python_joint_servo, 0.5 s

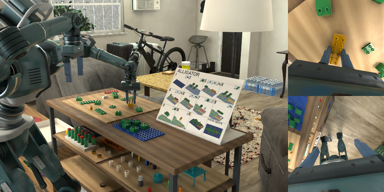R joints 124 39 -89 116 -56 98 -101, 331 -120 327, 0 0 -100, 0 -100 0, 110. L joints 96 79 -114 89 -89 72 -71, 411 503 39, -1 0 -100, -99 -17 1, 30. Torso joints 385. Base. Camera 825 -1292 590, -18 95 -27, 98 18 -1
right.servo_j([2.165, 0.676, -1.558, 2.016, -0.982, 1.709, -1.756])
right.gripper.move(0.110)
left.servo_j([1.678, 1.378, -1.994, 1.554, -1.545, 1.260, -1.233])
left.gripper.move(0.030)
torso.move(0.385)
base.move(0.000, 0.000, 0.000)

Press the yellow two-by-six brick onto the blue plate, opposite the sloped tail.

right.servo_j([2.167, 0.676, -1.556, 2.014, -0.980, 1.711, -1.757])
left.servo_j([1.722, 1.225, -1.944, 1.648, -1.537, 1.342, -0.847])
left.gripper.move(0.000)
torso.move(0.384)
